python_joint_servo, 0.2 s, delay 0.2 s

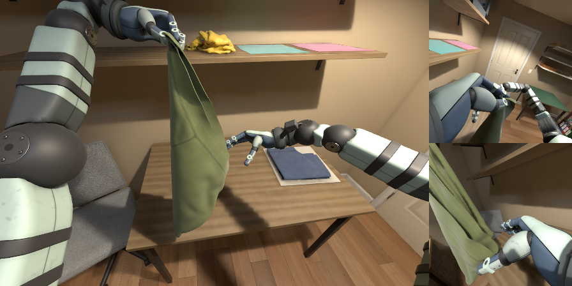R joints 119 59 69 101 16 -40 -15, 491 -102 1199, -42 79 -45, 89 46 0, 81, tips 13 -10 103, 18 87 105, 3 89 106, -10 90 102. L joints 125 5 87 11 1 -108 17, 474 33 1485, -79 -51 -34, -53 85 -1, 0, tips 10 -32 105, 18 -41 105, 3 -42 106, -11 -38 102. Torso joints 769. Base. Head -5 38. Camera 142 -9 1515, 78 -7 -62, -8 -100 0
right.servo_j([2.073, 1.021, 1.199, 1.760, 0.281, -0.706, -0.261])
right.gripper.move(0.081)
right.move_thumb(0.013, -0.010, 0.103)
right.move_index(0.018, 0.087, 0.105)
right.move_middle(0.003, 0.089, 0.106)
right.move_ring(-0.010, 0.090, 0.102)
left.servo_j([2.177, 0.089, 1.515, 0.198, 0.017, -1.881, 0.297])
left.gripper.move(0.000)
left.move_thumb(0.010, -0.032, 0.105)
left.move_index(0.018, -0.041, 0.105)
left.move_middle(0.003, -0.042, 0.106)
left.move_ring(-0.011, -0.038, 0.102)
torso.move(0.769)
base.move(0.000, 0.000, 0.000)
head.move(-0.085, 0.662)

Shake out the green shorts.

right.servo_j([2.073, 1.021, 1.199, 1.761, 0.281, -0.705, -0.261])
right.move_index(0.018, 0.089, 0.105)
left.servo_j([2.179, 0.091, 1.513, 0.202, 0.024, -1.880, 0.292])
left.move_thumb(0.017, -0.066, 0.087)
left.move_index(0.015, -0.020, 0.095)
left.move_middle(0.004, -0.030, 0.100)
left.move_ring(-0.010, -0.039, 0.103)
